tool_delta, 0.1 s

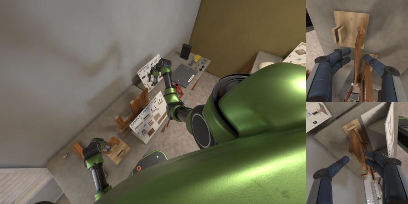R -14 713 636, -27 95 -18, 52 -1 -85, 36, tips 0 -27 146, 12 26 146, -12 26 146. L -350 863 137, 18 98 12, -79 7 61, 29, tips 0 24 145, 12 -22 146, -12 -23 146. Base. Camera 1047, 0 86 52, 100 0 0

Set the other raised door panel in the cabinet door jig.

R500500500t500500500i500500500m500500500 L500500507500500500493t500496500i500504500m500504500 B500500500
